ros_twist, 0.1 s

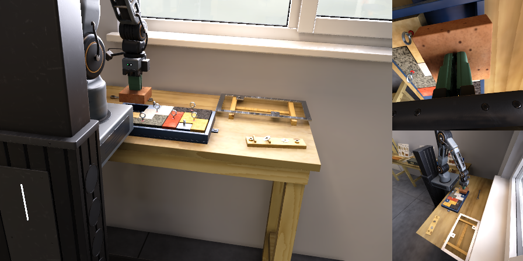R 355 -55 115, 1 0 -100, 100 0 1, 4. Base. Camera -794 -443 497, 90 14 -41, 17 -99 4

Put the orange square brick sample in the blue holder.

twist: {linear: {x: -0.002, y: 0.007, z: -0.071}, angular: {x: 0.00, y: 0.00, z: 0.00}}
gripper: {position: 0.000}
cmd_vel: {linear: {x: 0.000, y: 0.000}, angular: {z: 0.00}}
